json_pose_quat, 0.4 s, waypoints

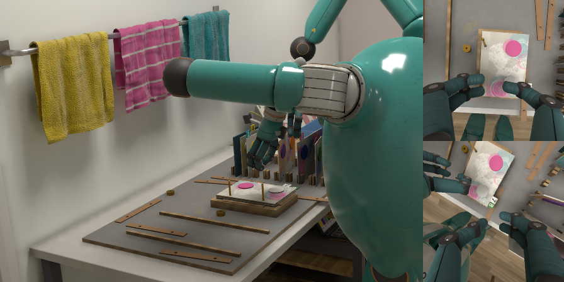R 351 -53 195, -3 23 -97, 72 -67 -18, 19, tips 0 -19 145, 12 18 146, -12 17 146. L 351 94 132, 30 9 -95, 27 -96 -1, 27, tips 0 23 130, 12 -21 131, -12 -21 131. Base. Camera -787 1270 655, 72 -64 -26, -67 -73 -7
{"right": {"position": [0.351, -0.053, 0.195], "rotation": [0.114, -0.914, -0.389, -0.033], "gripper": 0.019, "thumb": [0.000, -0.019, 0.145], "index": [0.012, 0.018, 0.146], "middle": [-0.012, 0.017, 0.146]}, "left": {"position": [0.351, 0.094, 0.132], "rotation": [0.025, -0.978, -0.131, -0.158], "gripper": 0.027, "thumb": [0.000, 0.023, 0.130], "index": [0.012, -0.021, 0.131], "middle": [-0.012, -0.021, 0.131]}, "base": [0.000, 0.000, 0.000]}

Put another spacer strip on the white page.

{"right": {"position": [0.335, -0.154, 0.196], "rotation": [0.028, -0.745, -0.665, -0.049], "gripper": 0.005, "thumb": [0.000, -0.007, 0.141], "index": [0.012, 0.009, 0.144], "middle": [-0.012, 0.008, 0.144]}, "left": {"position": [0.312, 0.011, 0.085], "rotation": [0.012, -0.988, -0.145, -0.057], "index": [0.012, -0.022, 0.131], "middle": [-0.012, -0.022, 0.131]}}
